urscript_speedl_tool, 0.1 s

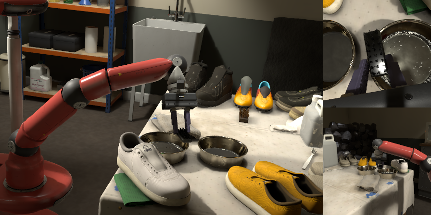R 110 487 1158, 15 84 -53, -96 0 -27, 31. Camera 575, 3 34 94, 100 -9 0

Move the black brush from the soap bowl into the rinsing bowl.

speedl(in_tool([0.041, -0.107, 0.026, 0.39, 0.07, -0.60]), a=5)
rq_move(254)
